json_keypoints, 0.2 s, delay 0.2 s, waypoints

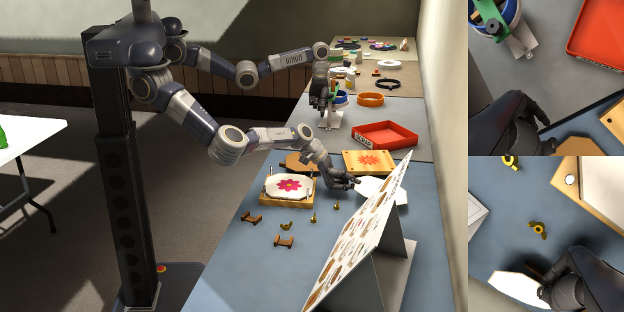R 707 -212 912, 95 -28 -14, -13 5 -99, 0, tips 15 40 124, 16 52 126, 6 44 70, -10 40 62, -21 39 56. L 652 202 1003, -10 -67 -74, -11 -73 67, 10, tips 15 -29 124, 15 -65 125, 7 -43 74, -10 -40 66, -21 -39 59. Base. Camera 394 -1524 1658, -5 90 -44, 100 3 -5
{"right": {"points": [593.6, -177.7, 929.1, 708.8, -212.1, 922.0, 706.1, -211.2, 902.2], "thumb": [15.1, 40.2, 124.4], "index": [16.5, 52.2, 125.6], "middle": [6.1, 44.2, 69.5], "ring": [-9.9, 39.7, 62.0], "little": [-20.7, 39.3, 56.2]}, "left": {"points": [664.3, 282.2, 1091.5, 650.1, 191.5, 1012.8, 653.4, 213.2, 992.8], "thumb": [15.1, -29.2, 124.1], "index": [15.2, -64.7, 125.3], "middle": [6.5, -43.1, 73.7], "ring": [-10.1, -40.1, 65.8], "little": [-21.5, -38.6, 59.3]}, "base": [0.0, 0.0, 0.000]}

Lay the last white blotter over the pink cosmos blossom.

{"right": {"points": [593.1, -178.0, 931.4, 708.2, -212.6, 925.4, 705.7, -211.7, 905.5], "thumb": [15.3, 47.4, 122.1], "index": [17.6, 44.1, 122.8], "middle": [6.1, 44.2, 65.7], "ring": [-9.8, 40.6, 58.2], "little": [-20.8, 39.3, 53.5]}, "left": {"points": [664.2, 282.1, 1091.4, 650.1, 191.8, 1012.3, 653.3, 212.9, 993.0], "thumb": [15.1, -27.9, 124.3], "index": [15.1, -64.6, 125.1], "middle": [6.4, -43.4, 73.3], "ring": [-10.1, -40.0, 65.8], "little": [-20.7, -38.5, 58.4]}, "base": [-0.1, 0.0, 0.000]}
